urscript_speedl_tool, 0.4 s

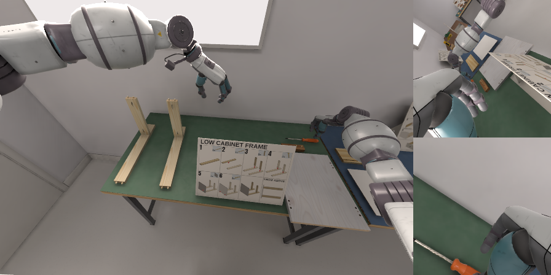R 684 654 677, -1 100 0, 11 0 99, 24, tips 22 27 154, 22 88 155, 9 54 93. L 24 326 561, 2 96 29, -97 -5 23, 50, tips 22 -23 153, 34 -93 154, 9 -94 154. Base. Head 2 46. Camera 1538, 0 72 70, 100 0 0

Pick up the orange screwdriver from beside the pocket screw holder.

speedl(in_tool([0.000, 0.000, 0.108, 0.00, 0.00, 0.00]), a=5) # right
rq_move(205) # right
set_thumb([0.000, 0.000, 0.000]) # right
set_index([0.000, 0.000, 0.000]) # right
set_middle([0.000, 0.000, 0.000]) # right
speedl(in_tool([0.000, 0.000, 0.000, 0.00, 0.00, 0.00]), a=5) # left
rq_move(149) # left
set_thumb([0.000, 0.000, 0.000]) # left
set_index([0.000, 0.000, 0.000]) # left
set_middle([0.000, 0.000, 0.000]) # left
set_base([0.000, 0.000, 0.000])
set_head([0.00, 0.00])
